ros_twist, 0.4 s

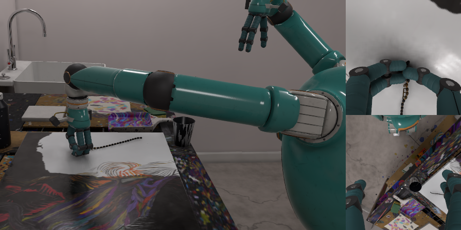R 304 -2 1232, 0 0 -100, 0 100 0, 126, tips 0 -75 146, 12 74 147, -12 74 147. L 639 410 894, 0 1 -100, 97 -24 -1, 0, tips 0 8 130, 12 -4 132, -12 -4 131. Camera -123 1069 1369, 52 -79 -32, -82 -57 7

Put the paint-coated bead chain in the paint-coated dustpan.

right_twist: {linear: {x: 0.000, y: 0.000, z: 0.000}, angular: {x: 0.00, y: 0.00, z: 0.00}}
right_gripper: {position: 0.126}
right_thumb: {thumb_x: 0.000, thumb_y: 0.000, thumb_z: 0.000}
right_index: {index_x: 0.000, index_y: 0.000, index_z: 0.000}
right_middle: {middle_x: 0.000, middle_y: 0.000, middle_z: 0.000}
left_twist: {linear: {x: -0.016, y: -0.096, z: 0.086}, angular: {x: 0.00, y: 0.00, z: 0.00}}
left_gripper: {position: 0.000}
left_thumb: {thumb_x: 0.000, thumb_y: 0.000, thumb_z: 0.000}
left_index: {index_x: 0.000, index_y: 0.000, index_z: 0.000}
left_middle: {middle_x: 0.000, middle_y: 0.000, middle_z: 0.000}
